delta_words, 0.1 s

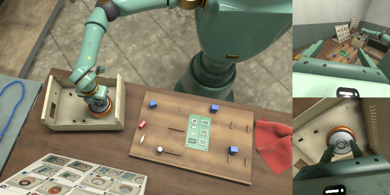R -237 818 339, 0 100 0, 98 0 -20, 53. L 588 488 298, -91 13 -40, -40 6 92, 110. Camera 892, -4 92 40, 100 4 0

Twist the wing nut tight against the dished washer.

R right 0 ccw 6 L near 1
